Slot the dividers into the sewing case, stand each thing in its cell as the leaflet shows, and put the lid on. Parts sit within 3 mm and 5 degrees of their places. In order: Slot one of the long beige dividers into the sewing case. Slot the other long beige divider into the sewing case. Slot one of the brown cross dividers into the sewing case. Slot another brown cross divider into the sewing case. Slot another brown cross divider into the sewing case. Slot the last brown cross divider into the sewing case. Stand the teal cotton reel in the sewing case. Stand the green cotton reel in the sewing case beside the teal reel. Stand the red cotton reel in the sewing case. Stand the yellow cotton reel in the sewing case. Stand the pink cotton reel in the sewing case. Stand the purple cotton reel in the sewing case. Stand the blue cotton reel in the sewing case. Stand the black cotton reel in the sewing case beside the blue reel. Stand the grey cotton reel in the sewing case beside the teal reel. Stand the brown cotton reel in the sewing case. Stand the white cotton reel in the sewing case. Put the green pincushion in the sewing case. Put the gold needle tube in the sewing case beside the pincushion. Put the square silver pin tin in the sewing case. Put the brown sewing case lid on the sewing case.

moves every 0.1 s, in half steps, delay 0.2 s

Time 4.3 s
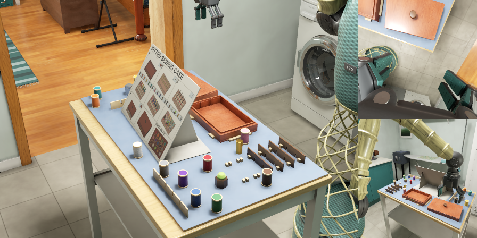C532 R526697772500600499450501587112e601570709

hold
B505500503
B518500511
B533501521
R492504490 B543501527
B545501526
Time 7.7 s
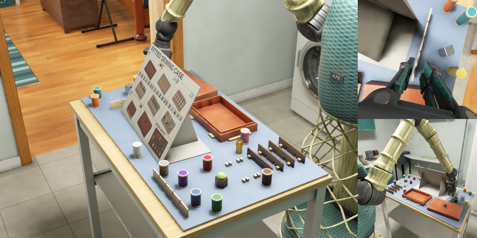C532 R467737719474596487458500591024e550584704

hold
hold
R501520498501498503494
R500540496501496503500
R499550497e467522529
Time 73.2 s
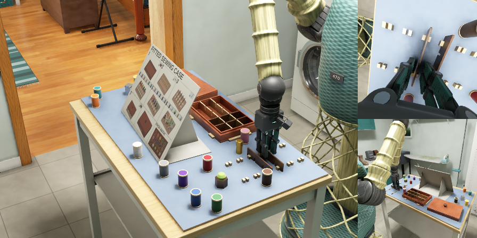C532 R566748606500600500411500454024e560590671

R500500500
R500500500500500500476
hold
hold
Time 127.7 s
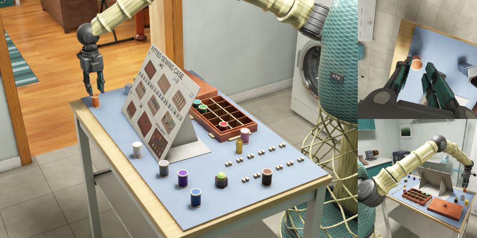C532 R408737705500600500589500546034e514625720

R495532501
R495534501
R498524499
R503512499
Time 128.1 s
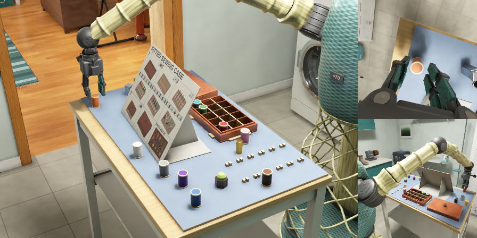C532 R407742705500600500589500546047e513627720

hold
hold
hold
R501498498500500500480
hold
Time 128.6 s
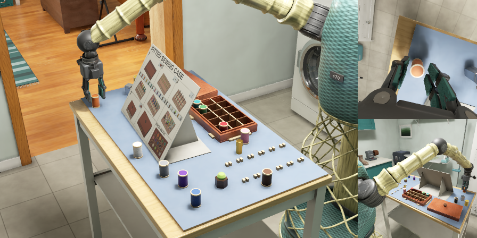C532 R407745705500600500589500546046e512629719

hold
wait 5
R503496499
hold
hold
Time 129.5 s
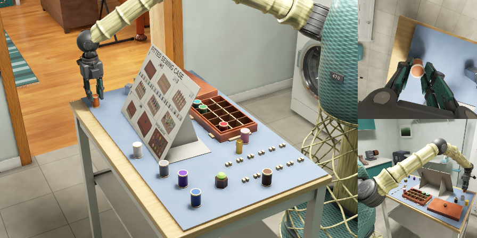C532 R407745705500600500589500546030e512629719

hold
R501478498
R504456500
R524444514
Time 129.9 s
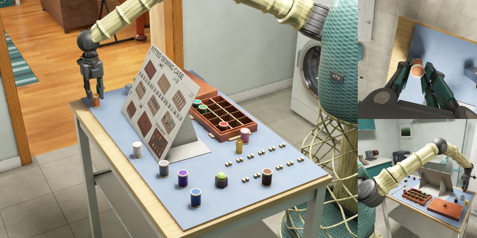C532 R407744705500600500589500546030e512629719

R546446532
R565452548e544422544
R576460556e548420552
R581468559
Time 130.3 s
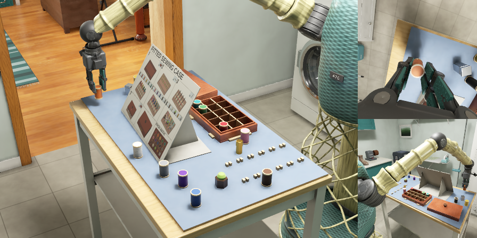C532 R412734708500600500589500546030e517619723

R580470561
R582476562
R585480561
R588486559
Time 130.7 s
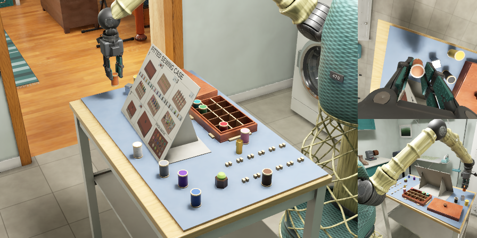C532 R429727721499600500589501546030e529602733

R591488551e556450542
R595490540e558452536
R600492527499502497500
R604494505
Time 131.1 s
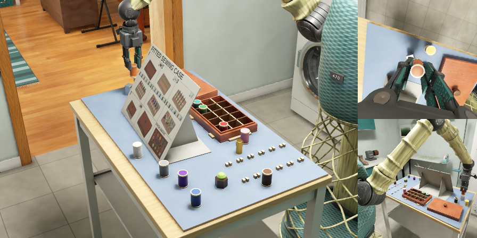C532 R448724733499600500589501546030e541589743

R603496487
R596496466
R591496449
R583498435e541468462
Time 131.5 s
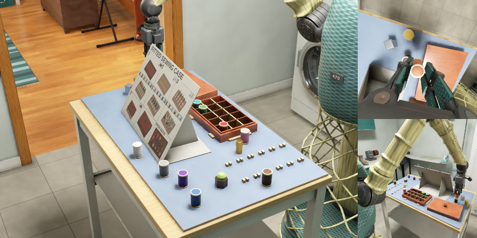C532 R470723735500600499589501546030e554579745

R574500425e535474460
R568500420e530478453
R561500415
R557500411
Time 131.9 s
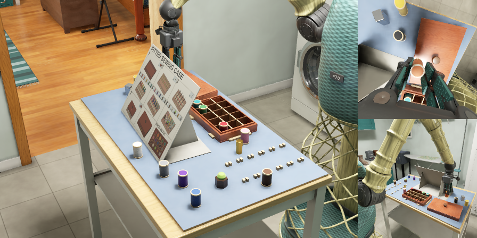C532 R488723722500600500589500546030e563571736

R556502410
R554502409
R552502408e522492450
R550504407
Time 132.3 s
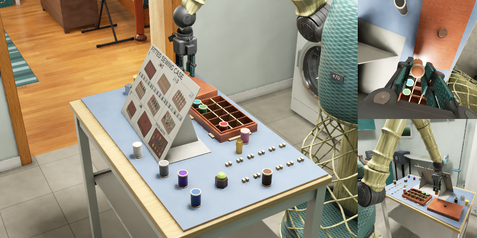C532 R501723703500600500589500546030e570568722

R548504407
R547506405
R547506405
R547508405
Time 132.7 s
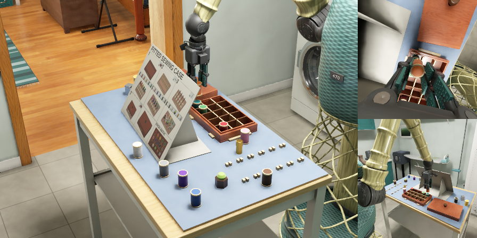C532 R512724683500600500589500546030e575566708

R544510405e519508448
R539516409e511512451
R534524423
R520542454
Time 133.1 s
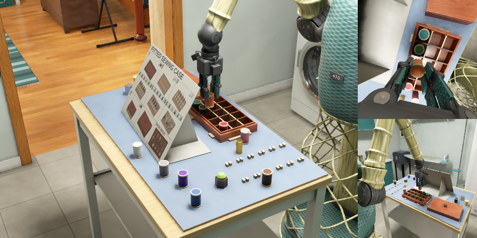C532 R523725663500600501589499546030e581567694

R506558482
R499558497
R497548501
R501534498
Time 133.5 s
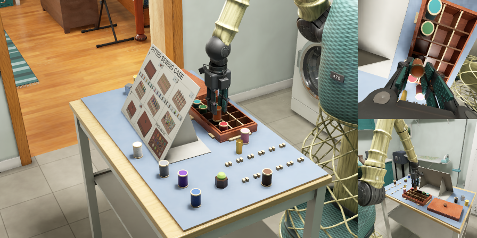C532 R528734652501600500589499546030e578572684

R501522498
R500512500
hold
hold
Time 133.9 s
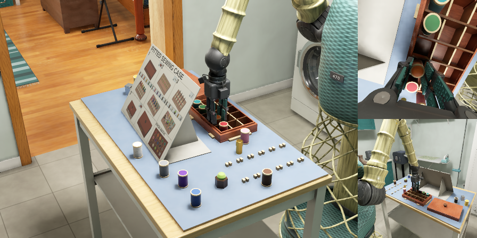C532 R527742652501600500589499546030e572577681

hold
hold
hold
hold
R500500500
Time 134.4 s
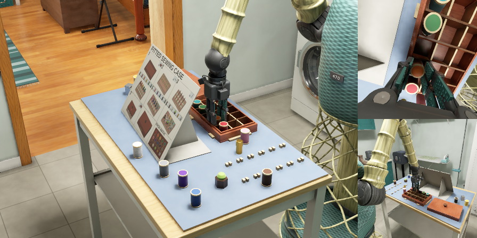C532 R527743652501600500589499546030e572577680

hold
hold
R502500501499500502510
R502500501499500502505
R500500500
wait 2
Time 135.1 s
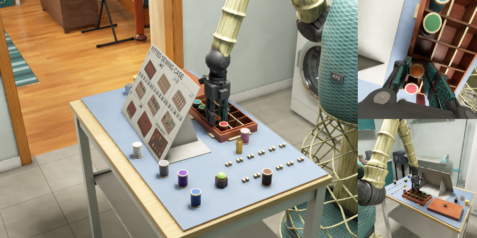C532 R527743652500600499589500546036e572577680

hold
R500478500
R499460506
R485462533
R469480565
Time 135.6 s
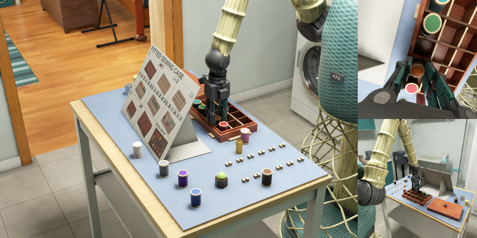C532 R527742652500600499589500546035e573576681

R452494585e466494566
R450500593e459498569
R451500594e463500566
R451498594
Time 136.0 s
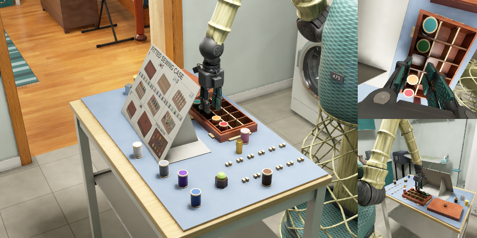C532 R521736665500600499589500546035e571573692

R449498595
R448498597
R449498595
R451498594e475508562
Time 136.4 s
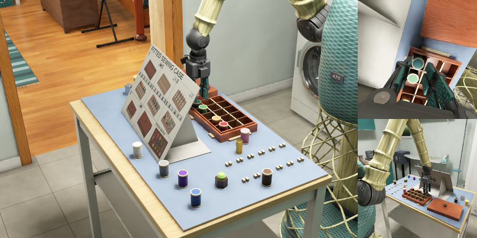C532 R510736685500600499589500546035e564573708

R450498593503500499500e477510563
R447498594e478512561
R445500593e477514558
R443498589e477516558
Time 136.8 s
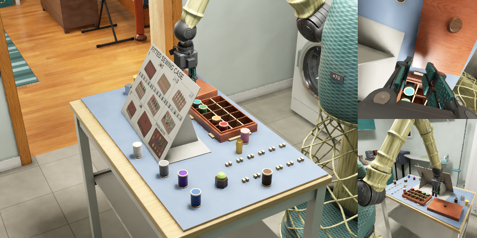C532 R499736706501600499589500546035e558575723

R434498584e473520554
R425500576e470526547
R416502564e463532539
R408500553e461536530
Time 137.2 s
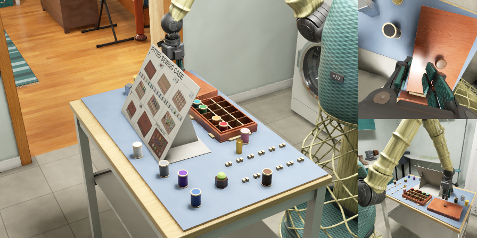C532 R486736726501600499589500546035e552579737

R404498545e459540527
R404498541e459542522
R410496535e462540517
R423498529e466538515
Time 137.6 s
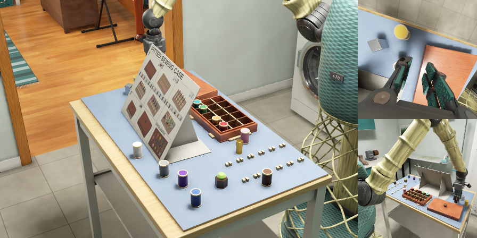C532 R466736739501600499589499546035e544587746

R445504519e473530510
R466506510502500504500e481520505
R486504504e490510501
R498500499e498502499
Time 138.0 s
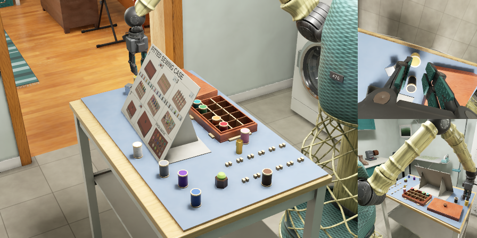C532 R449736746501600499589499546035e536595750

Re501500498
hold
hold
hold
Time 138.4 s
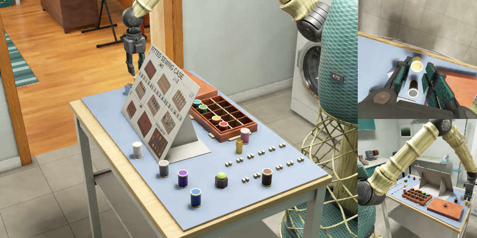C532 R447737747500600500589500546035e535597750

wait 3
R501498498
hold
hold
R501516498500500500511
R499534497
R499536497
R501526498
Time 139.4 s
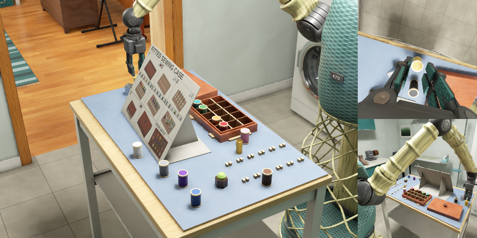C532 R447738746500600500589500546035e534597750

R503512499
hold
hold
hold
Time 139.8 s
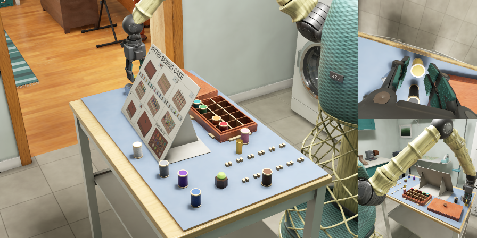C532 R447745746500600500589500546046e532601749

hold
hold
R503498499500500500481
hold
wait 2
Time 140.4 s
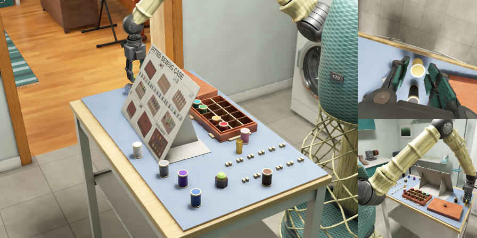C532 R447745746500600500589500546043e532600749

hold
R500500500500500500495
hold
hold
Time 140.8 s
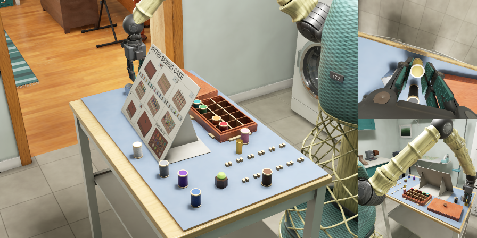C532 R447745746500600500589500546030e532600749

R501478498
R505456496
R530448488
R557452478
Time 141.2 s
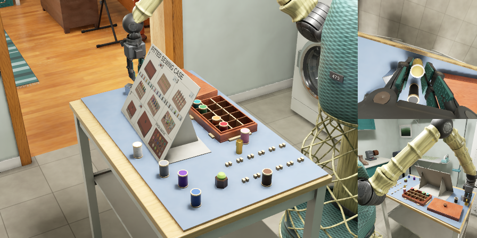C532 R447742746500600500589500546030e532600749

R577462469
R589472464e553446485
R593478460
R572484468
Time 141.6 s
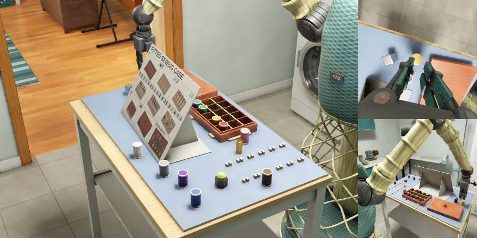C532 R460733741499600500589501546025e542589746

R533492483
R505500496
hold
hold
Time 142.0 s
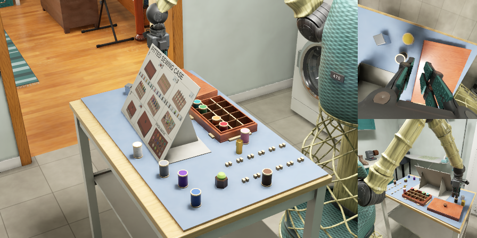C532 R472730735499600500589500546025e551581743

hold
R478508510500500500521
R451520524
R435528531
